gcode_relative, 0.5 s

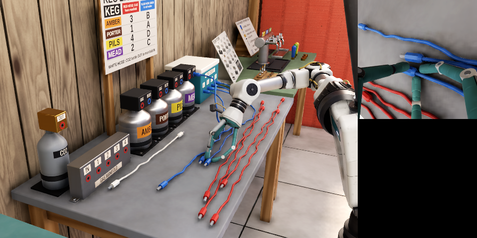R 494 -205 13, 38 55 -74, -41 -62 -67, 17, tips 0 -22 200, 10 4 199, -11 4 199. Base. Camera 357 980 643, 19 -91 -37, -98 -21 0

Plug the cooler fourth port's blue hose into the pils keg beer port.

G91 G1 X0.0 Y0.0 Z0.0 A0.0 B0.0 C0.0 S21.4
M100 (index) -8.4 -0.2 -3.4
M100 (middle) 9.1 0.9 -3.1
